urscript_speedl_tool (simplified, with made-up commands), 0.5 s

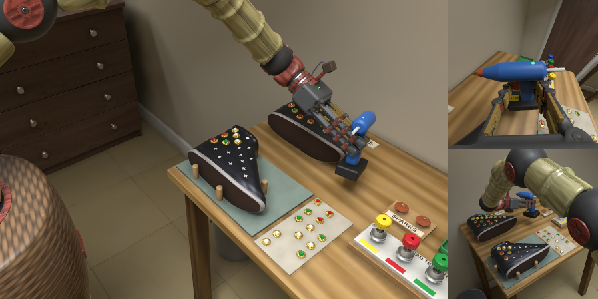R 311 541 704, 66 45 -61, -57 -23 -79, 46. Camera 694, 0 63 78, 100 0 0

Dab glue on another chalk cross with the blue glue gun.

speedl(in_tool([-0.086, -0.058, 0.108, 0.11, -0.01, 0.38]), a=5)
rq_move(127)
